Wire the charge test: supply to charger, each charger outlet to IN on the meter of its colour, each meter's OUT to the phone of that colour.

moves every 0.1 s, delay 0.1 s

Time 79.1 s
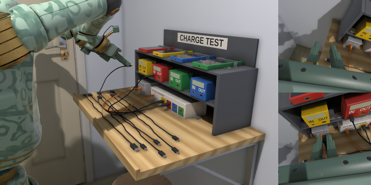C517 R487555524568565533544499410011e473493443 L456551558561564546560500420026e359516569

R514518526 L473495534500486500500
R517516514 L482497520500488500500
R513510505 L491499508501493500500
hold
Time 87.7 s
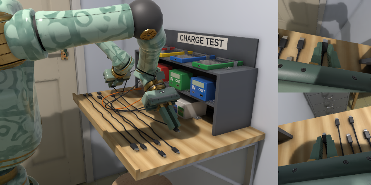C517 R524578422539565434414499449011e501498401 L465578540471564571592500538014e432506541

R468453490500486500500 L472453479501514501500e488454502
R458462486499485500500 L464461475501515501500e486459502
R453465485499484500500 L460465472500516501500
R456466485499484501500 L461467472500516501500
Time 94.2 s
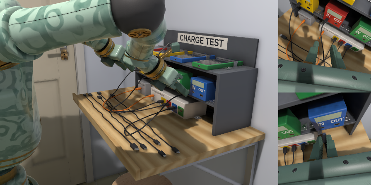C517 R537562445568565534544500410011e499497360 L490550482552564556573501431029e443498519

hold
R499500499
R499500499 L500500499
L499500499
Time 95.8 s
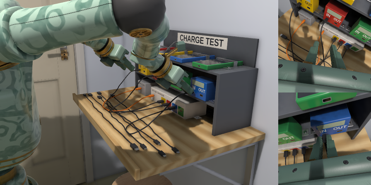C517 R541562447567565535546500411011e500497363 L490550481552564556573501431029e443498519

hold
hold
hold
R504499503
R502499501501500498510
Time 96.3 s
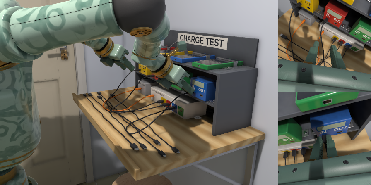C517 R541562447567565535546500411011e500497363 L490550481552564556573501431029e443498519

R501499501501500498509
R498498499
R488489494500500500500 L499499500
R477481487500502500504 L498499502500498500500
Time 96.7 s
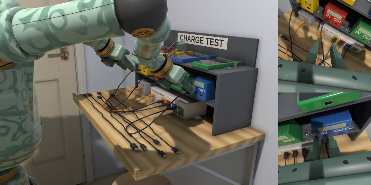C517 R540560447568564535546500411020e499496361 L490550482552564556573501431029e443498519

R467480477500509500500e491483488 L494499510500492500500e499497499
R463484468500516500504e491476495 L489499519500486500500e496482497
R467491462500522500500e491468506 L487501524500484500500e493479500
R475498460500525501500e493471515 L486503526500485500500
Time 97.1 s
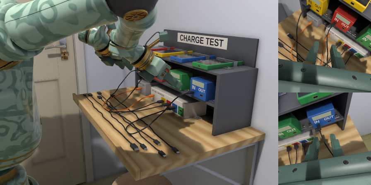C517 R525554434574564521526501404028e496487359 L487550489542564565584501445029e442493519

R484503464499526500500e499482518 L487505527500485500500
R490507468499527500504e503491522 L486507526500485501503
R495510474500527501500e505497523 L487508524500485501500
R498511478500526501500 L488510523500484500500
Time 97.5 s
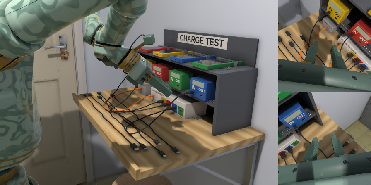C517 R520556420576565491487501401032e496482367 L481553500526564572594501465032e440489521

R499511482499524500500 L488512523500484500500
R499510488499521500500 L488514523500483500503
R498506497500514500500 L488516523500480500500
R496505503500510500504 L489517522500479500500
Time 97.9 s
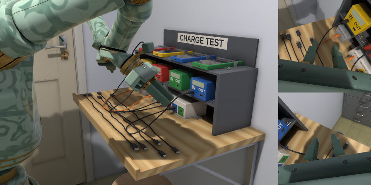C517 R520560415569565469459500409032e498484375 L476560511506564577600501492035e439489522

R498509497500515500500 L490516519500482500500
R502513490500521500500 L491515516500486500500
R503517486500525500500 L491516515500486500500
R503520485500526500500 L492517515500486500500
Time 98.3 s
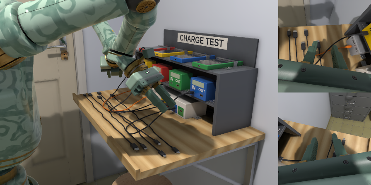C517 R520566412557565450434500425036e501489381 L471567519487564576599500517035e440492523

R503524487500525500500 L494521514500486500500e502518506
R503526490500524500500 L495525512499486500500
R502524494500520499500 L497524509499488500500
R501520496500514499500 L498519505500491499500
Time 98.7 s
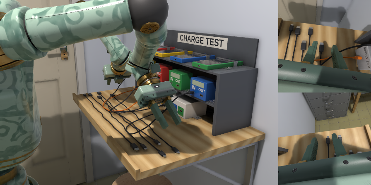C517 R522577407536564432412500453036e503500386 L470577524471564571593501537035e441501525

R500511498500507500500 L499510501500495499500
hold
hold
hold
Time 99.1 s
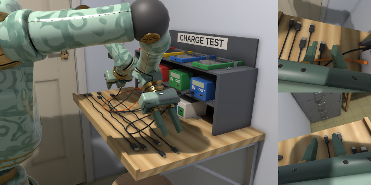C517 R522580407531564430409500459036e504503387 L469580524468564570591500541035e442503525

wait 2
R500499500
R501499500 L500499500
hold
R500500500
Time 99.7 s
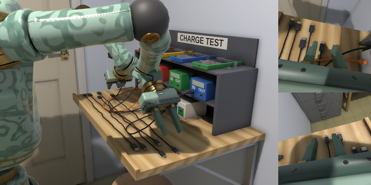C517 R522580407531564430409500459036e504503387 L470580524469564570591500541035e442503525

hold
hold
R501507497500500500491 L497507503500500500493
R502515494500500500483 L495515505500500500487
R502519493500499500500 L495519506
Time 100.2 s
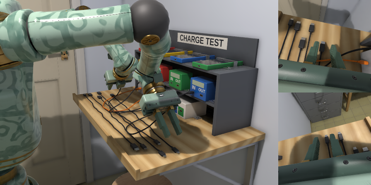C517 R523583406531564430409500459019e504505386 L469583526469564570591500541022e441505526

R502519495 L496519505
R501516497 L498516502
R500511499 L499511500
R499505500
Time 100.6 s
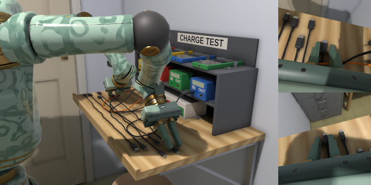C517 R524590404532564430409500458019e504510386 L468590527468564570591500541022e442511526

R499502500 L499501500
hold
R499502500500500500481 L500501500500499500477
hold
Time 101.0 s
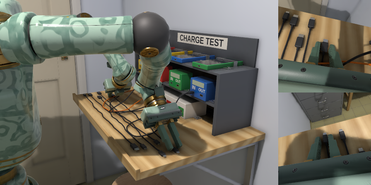C517 R523590404532564430409500458011e504510386 L467590527468564570591501542016e442511526

hold
L501501501
hold
hold
R500485501501498501500 L501484499500502500500
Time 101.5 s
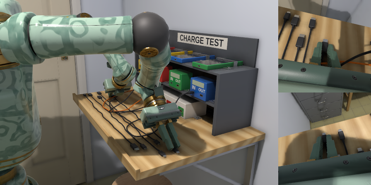C517 R523590404532564430409500459011e504511387 L467590527468564570591500542014e442511526

R499467501501495501500 L499466497500505500500
R492452499500492500500 L492452492500508500500
R483447497499488500500 L485448487501510500500e490456501
R475451494499485500500 L476451481501513501500
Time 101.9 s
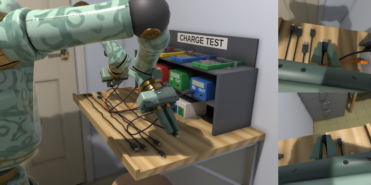C517 R520572404540565435415500447011e502495381 L465572523477564573595500531014e439494527

R469459492499483500500 L468458475501515501500
R467463491499481501500 L465462472501516501500
R472465494499480501500 L467465472500516501500
R496472503500478500500 L479473474500516501500e492476487
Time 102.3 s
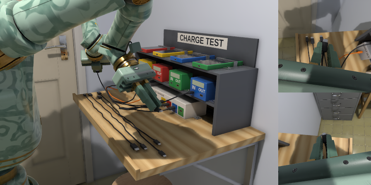C517 R507555401557565450434499425011e496481372 L451555512495564577600500507014e432476523

R521479514500475500500 L493482476501514501500
R532487517499473500500 L506490478500512501500
R531493515500474500500 L516496478500512501500
R523496511500479499500 L528500473500515500500
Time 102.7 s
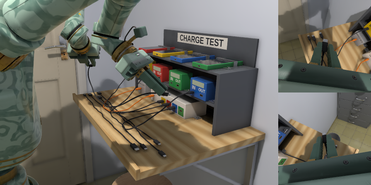C517 R518549408571565475467499406011e492478360 L452550502510564577599501487014e433473517

R515498507500485499500 L538503466500519500500e518521486
R510500505500489500500 L545504462499522500500
R508500503500491500500 L549505460499523499500
R506500502500492500500 L550505459500524499500
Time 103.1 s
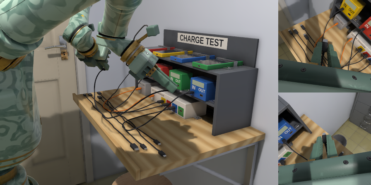C517 R523549410575565488485499401011e490480353 L471551486532564570590502457014e441483511

R506500501500493500500 L550505458500525499500e517546495
R508499497501493500500 L551505459499526499500e515557500
R510499495500491500500e491521470 L551506462499526499500e510565502
R509500499500486500500e490524468 L545505465500522499500e507561495
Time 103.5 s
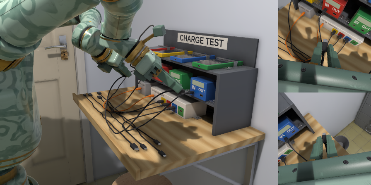C517 R527549409576565498498500400011e488486344 L494554468554565553568502427014e448506508

R507501505500481500500e488528468 L538505468500518498500
R502501508500476500500e483534464 L534508472500514498500
R501502508501475500500e480537465 L533514477500512499500
R510504510501479500500e487529479 L534527487500510499500e499513492
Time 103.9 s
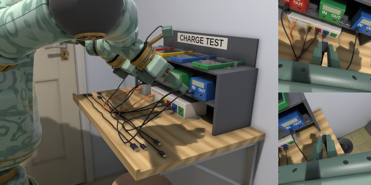C517 R529549412572565523530500405011e481500330 L509558456565565540551502414014e449523502

R519506512500484500500e496518492 L535540498499507499500e497521493
R515505509500490500500e501510498 L533548508499504499500
R506502504e501504500 L528549513
Re502502499 L521540511
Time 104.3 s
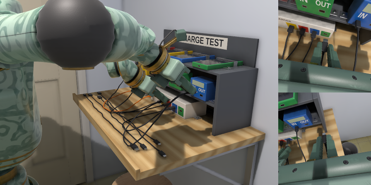C517 R535551416568565534545500411011e480505328 L524577458568564536546501411014e448531498

L515530508500501500500
R500500500 L508515505
L502505502
hold
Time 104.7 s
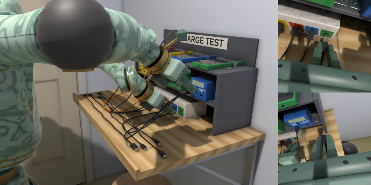C517 R535551416568565534545500411011e480505328 L528585460568565535545501411014e447534496

L499500501
hold
L502500502
L507500504499500501500
L510499504
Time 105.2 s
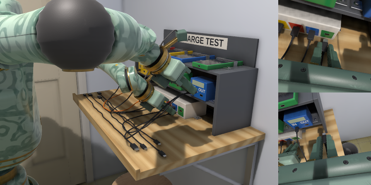C517 R535551416568565534545500411011e481505328 L529586461567565535545501411014e447534496

L509499504
L507500504
L507500504
L509500505
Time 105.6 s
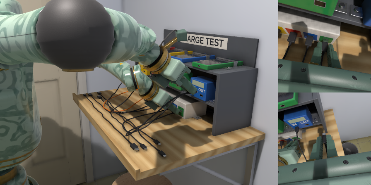C517 R535551416568565534545500411011e480505328 L533585462567566534545501411014e447534494

L511500507500500500500
L512500507
hold
hold
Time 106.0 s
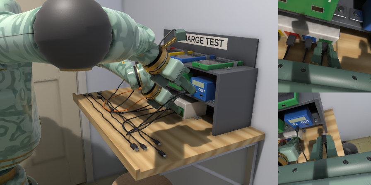C517 R535551416568565534545500411011e480505328 L534585462566567534545501411014e447533493

L508501506501500498500
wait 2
L505500504
L502501502501500498510
L501500502501500498509
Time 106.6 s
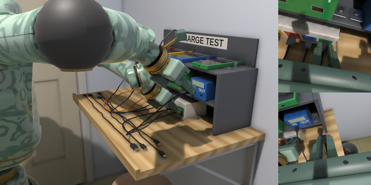C517 R535551416568565534545500411011e481505328 L534585463566567534545501411024e447533494

L498499499
R498499501 L488488495
R497499505 L478479493
R490500521 L469473502500499500500
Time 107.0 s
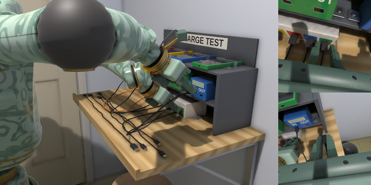C517 R535551417568565534545500411011e481505329 L530581461567566534544501410023e447532497

R484501537 L464471515500497500500e497489537
R481501544 L463472529500496499500e494488543
R481501544 L463475537500496500500e490489546
R481501543 L463476539501496500500
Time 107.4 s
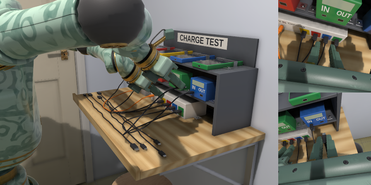C517 R528552434568565534545500411011e493498346 L514570472566565537548501412023e445528516

R481501543 L463476540501496500500
R481501543e517489553 L463476540501496500500
R481501544e513490554 L463475541501496500503
R482501542e509494551 L463476540500495500500
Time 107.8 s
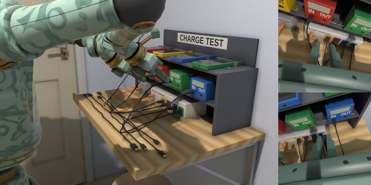C517 R520553453568565534545500410011e500493369 L498559489565564540552501415026e437522534

R486504540e505498549 L462478540500493500500
R496510538e504505541 L461480541501489501500
R505517534501499500500e503512533 L460484539501485501503
R513520524e502513522 L469491528501485501500
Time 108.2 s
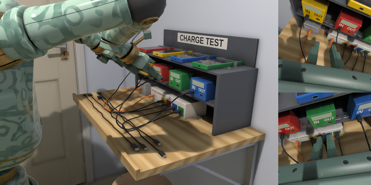C517 R518557470568565534545500411011e502495388 L481551506559564549564501423029e427510547

R516517514 L481495518501487500500
R511510504 L491499508
L496499502500497501500
R500499499
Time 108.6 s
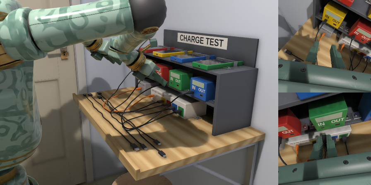C517 R522562474568565534545500411011e503498391 L476550511552564556573501431029e425503548

hold
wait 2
L499500500
hold
R501499501
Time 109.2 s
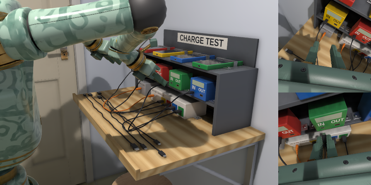C517 R522562474568565534545500411011e503498391 L476550511552564557573501432029e425503547

R505498503500501499500
R507498505
R507498504501500499500
R507499503
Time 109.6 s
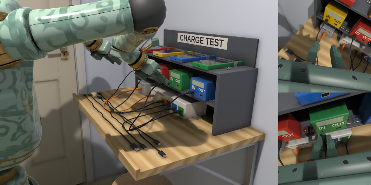C517 R525562475569564534545500410011e503499392 L476550511552564557573501432029e425503547

R506500503
R507500504
R510500505
R511500505
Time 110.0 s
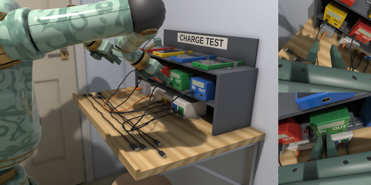C517 R526562476568565534545500411011e503500392 L476549511552564557573501432029e425503547

R509500504
hold
hold
R506500502
R504500501501500498510
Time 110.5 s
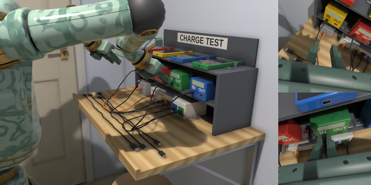C517 R527562476568565534545500411011e503500392 L476550511552564557573501432029e425503547

R503500501501500499509
hold
R499499500500500499500
R497497499
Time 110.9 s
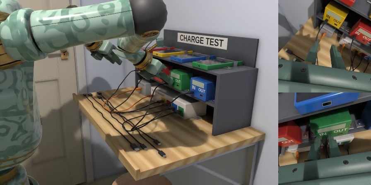C517 R528562477568564535545500411020e503500392 L476550511552564557573501432029e425503548

R488489494e498488497
R478481487500502500503e496478495 L498500501500498500500
R469480476500507500500 L491499504500491500500
R464484467500513501507 L485499508500485500500
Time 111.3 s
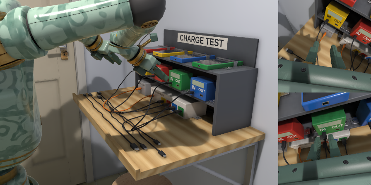C517 R519556471570564532541500409023e501493390 L475550512548564559577501436029e426500546

R466491458500518501500e489469507 L484500511500485500500
R472497452499522501503e487469511 L485502514500487500500
R479502453499525500500e492482511 L483506517500484500500
R487506456499526500500e494490512 L482510518500481500503
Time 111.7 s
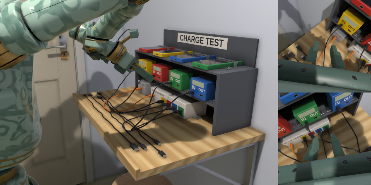C517 R507554452576564509512501401030e497482393 L467551518534564569590501456029e425491544

R495509460499526501500 L483512516500479500500
R499511465499526501504 L483514515500479500504
R501513468500526500500 L486513512500481500500
R503513471500526500500 L489512509500483500500
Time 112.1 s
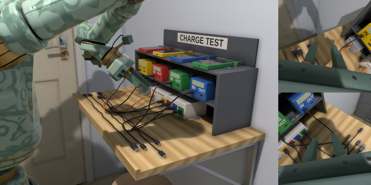C517 R506559436573565480473500404034e497483396 L460557525512563576599500485033e427487540

R504514474499526500500 L490512507500485501500
R504515475499525500503 L491514506500485501503
R504517478500524500500 L490519508499482500500e506511497
R504519480500525500500 L488524510499478500500e506515500
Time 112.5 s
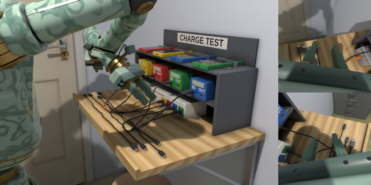C517 R508565425560565453439500421037e500490397 L456564528492563577599501510036e430489538

R504524482500525500500 L489528511500477500500e506520502
R504528484500524499500 L491531511500479499500e506523502
R504526489500519499500 L494528508499484499500
R502521495500514500500 L497522504499488500500
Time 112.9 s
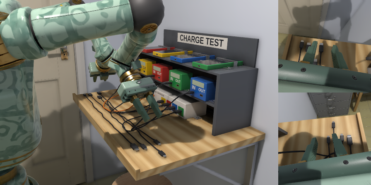C517 R510577419540564435415500447037e502501397 L452576533469564570592500540036e432498539

R500511499500507500500 L499511501
L499504500
L499500500500500499500
hold
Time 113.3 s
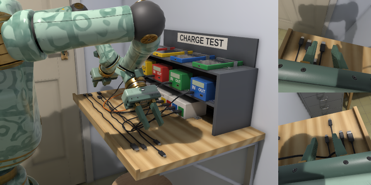C517 R510580419536564432412500453037e503504398 L452580533465564569589500545036e433501538

hold
R502507497500500500489 L498507502500500500492
R504515494500500500480 L496514505500500500486
R504519493 L496519506
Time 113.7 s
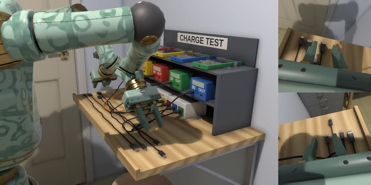C517 R511583417536564432412499453017e503507397 L451583534465564569589500545022e433503539

R503519495 L497520505
R501516497 L498516503
R499511499 L499511501
R499509499
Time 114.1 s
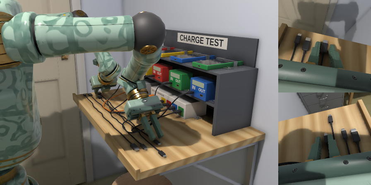C517 R511589416536564432412500453017e503511397 L450590536465564569589500545022e433509540

L501501499
R501502499
R501502499501500500483 L501501499499499500477
hold
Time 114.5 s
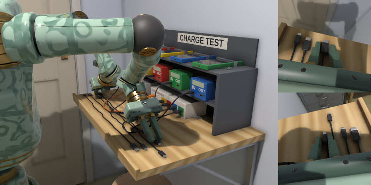C517 R511590416536564432412500453011e503512397 L450590536464564568589501546014e433509540

L502501500500500499500
hold
hold
hold
R501486500501497500500 L501487499500502500500
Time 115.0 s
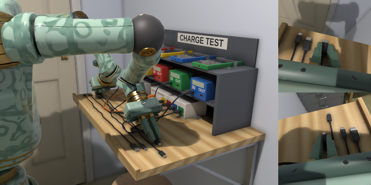C517 R511590416536564432412500453011e503512397 L450590536464564568589500546014e433509540

R500469501500495500500 L500471497500504500500
R493454501500493501500 L495456494500508500500e492465502
R486447499500490501500 L489449490500511500500e488459502
R478448497499486500500 L484450485500515500500e487456499
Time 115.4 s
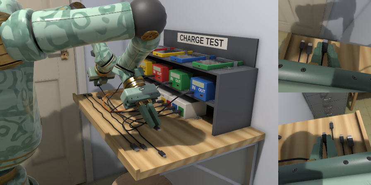C517 R509572416543565438418500443011e502497393 L449573533473564572594500535014e429495541

R471453495499483500500 L480454481501519501500e487458494
R469457497499481500500e485457496 L481459480501522501500e488464493
R472461500499481500500e483459499 L486463480501524501500e488470493
R479467509499482500500 L499472484500524500500
